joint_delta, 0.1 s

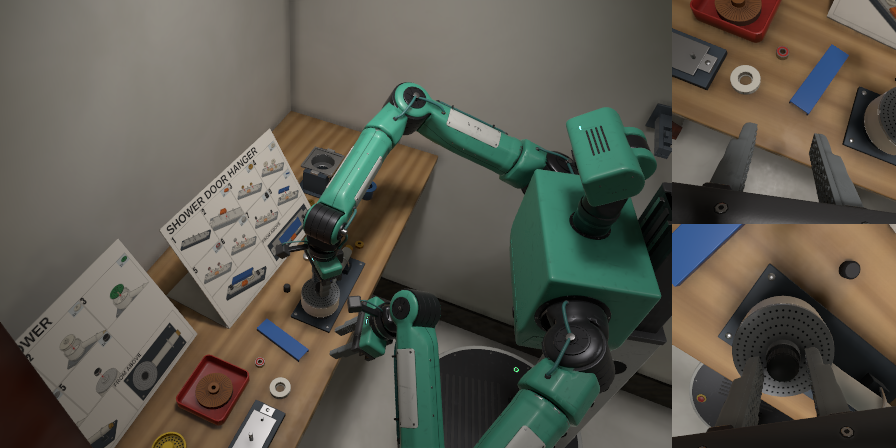R joints 110 6 -109 83 -68 76 38, 586 69 94, 1 0 -100, 56 -83 1, 35. L joints 59 53 -43 138 -126 103 63, 514 242 143, 63 -2 -78, -2 -100 1, 44. Torso joints 543. Camera 471 818 1100, 8 -68 -72, -98 -17 5

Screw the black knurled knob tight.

R487504519500483516241500
